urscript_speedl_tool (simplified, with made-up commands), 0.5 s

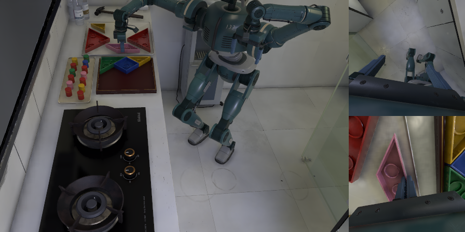R -245 992 1652, 1 100 0, 12 0 -99, 3. L 350 727 1209, 0 100 0, -78 0 62, 110. Base. Camera 1021, 4 67 74, 100 -6 0

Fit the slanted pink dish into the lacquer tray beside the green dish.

right: speedl(in_tool([-0.003, 0.018, -0.076, 0.02, -0.01, -0.11]), a=5)
right: rq_move(255)
left: speedl(in_tool([0.000, 0.000, 0.000, 0.00, 0.00, 0.00]), a=5)
left: rq_move(0)
set_base([0.000, 0.000, 0.000])
